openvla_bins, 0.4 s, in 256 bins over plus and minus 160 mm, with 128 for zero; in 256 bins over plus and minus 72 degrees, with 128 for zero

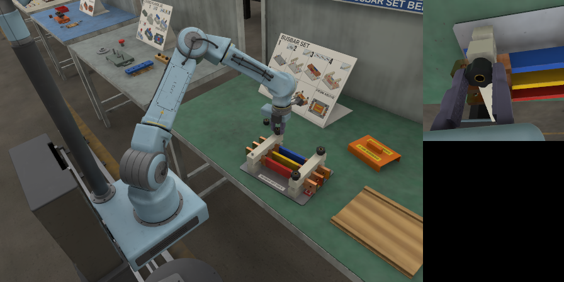R 261 -40 1132, 12 77 63, 73 36 -58, 29. Camera 824, -12 -77 -63

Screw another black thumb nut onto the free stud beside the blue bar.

120 131 126 139 193 182 0
